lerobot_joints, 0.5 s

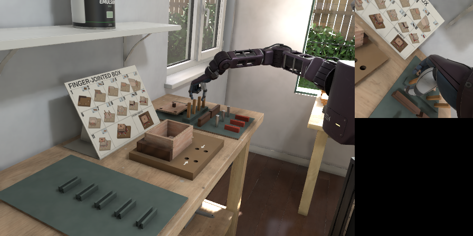R joints 109 80 -113 98 65 -59 51, 500 -438 154, 0 1 -100, 91 -40 -1, 22, tips 12 15 104, 13 63 105, 5 37 62, -8 34 55, -18 33 50. Torso joints 709. Base. Camera 614 817 549, -2 -93 -37, -100 0 5
{"j1.pos": 109.1, "j2.pos": 79.8, "j3.pos": -113.4, "j4.pos": 98.3, "j5.pos": 65.2, "j6.pos": -58.8, "j7.pos": 50.5, "grip.pos": 28, "thumb_x.pos": 12.5, "thumb_y.pos": 15.0, "thumb_z.pos": 104.4, "index_x.pos": 12.7, "index_y.pos": 63.1, "index_z.pos": 105.1, "middle_x.pos": 5.3, "middle_y.pos": 36.8, "middle_z.pos": 61.9, "ring_x.pos": -7.9, "ring_y.pos": 33.8, "ring_z.pos": 55.1, "little_x.pos": -17.7, "little_y.pos": 32.8, "little_z.pos": 50.1, "t1.pos": 709.0, "forward.pos": 0.0, "left.pos": 0.0, "turn_left.pos": 0.0}

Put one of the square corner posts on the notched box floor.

{"j1.pos": 107.2, "j2.pos": 74.0, "j3.pos": -117.0, "j4.pos": 76.4, "j5.pos": 74.7, "j6.pos": -49.6, "j7.pos": 38.7, "grip.pos": 17, "thumb_x.pos": 13.1, "thumb_y.pos": 21.8, "thumb_z.pos": 103.2, "index_x.pos": 13.0, "index_y.pos": 55.5, "index_z.pos": 104.0, "middle_x.pos": 5.3, "middle_y.pos": 37.2, "middle_z.pos": 62.3, "ring_x.pos": -8.9, "ring_y.pos": 33.8, "ring_z.pos": 55.1, "little_x.pos": -17.8, "little_y.pos": 32.8, "little_z.pos": 49.0, "t1.pos": 708.7, "forward.pos": -0.1, "left.pos": -0.1, "turn_left.pos": 0.0}
